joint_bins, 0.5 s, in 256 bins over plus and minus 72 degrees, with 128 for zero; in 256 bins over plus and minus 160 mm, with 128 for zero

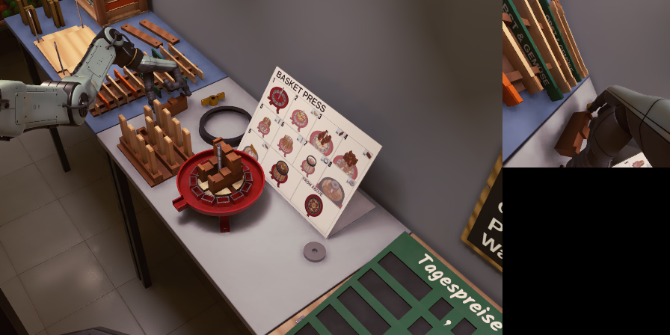R joints -71 44 43 -46 -78 38, 445 590 53, 24 -44 -87, 87 49 0, 71, tips 19 -5 148, 19 117 150, 8 52 90, -13 48 80. Torso joints 716. Base. Camera 371 -740 1103, 17 68 -72, 97 -23 0

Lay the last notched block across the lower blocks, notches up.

128 129 126 128 129 129 142 128 133 128 128 124 128 128 128 128 128 128 128 128 128 128 128
